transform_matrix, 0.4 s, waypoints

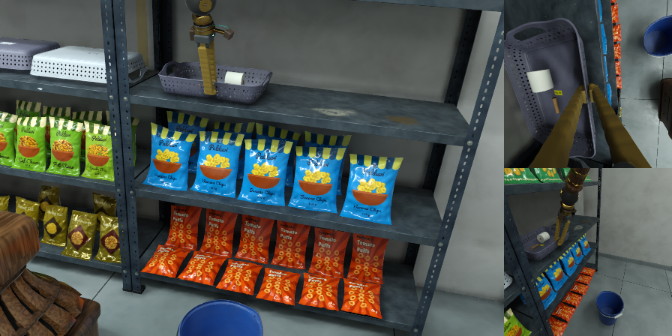R 734 -465 966, 37 0 -93, -93 1 -37, 2. Camera -716 -915 1365, 89 17 -42, 22 -97 6
matrix: -0.012 -0.929 0.370 0.734 -1.000 0.012 -0.003 -0.465 -0.002 -0.370 -0.929 0.966; gripper: 0.002

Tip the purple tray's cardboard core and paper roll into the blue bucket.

matrix: -0.007 -0.925 0.379 0.720 -1.000 0.006 -0.005 -0.465 0.003 -0.379 -0.925 1.003; gripper: 0.000
